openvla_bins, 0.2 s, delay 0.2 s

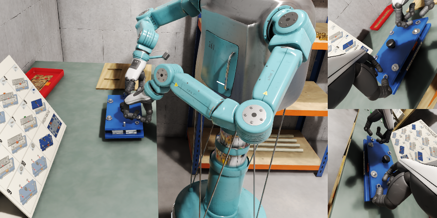R -112 -53 1255, -5 87 49, -51 40 -76, 11, tips 18 29 106, 18 65 107, 7 43 74. L -90 43 1086, -5 87 49, 95 19 -24, 11, tips 17 -29 106, 17 -66 108, 6 -44 74. Base. Camera 635, 5 -87 -49

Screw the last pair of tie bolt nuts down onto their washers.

128 130 129 128 128 128 28 128 128 128 128 128 128 128 128 128 128 131 129 128 128 128 30 128 128 128 128 128 128 128 128 128 128 128 128
